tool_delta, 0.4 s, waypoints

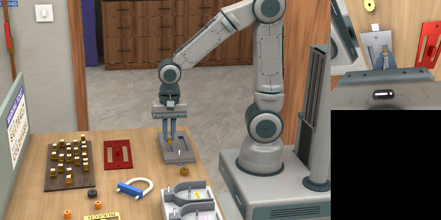R 12 665 1360, 0 100 0, -99 0 -12, 12. Base. Camera 737, 0 39 92, 100 0 0

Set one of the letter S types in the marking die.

R502499515500500500488
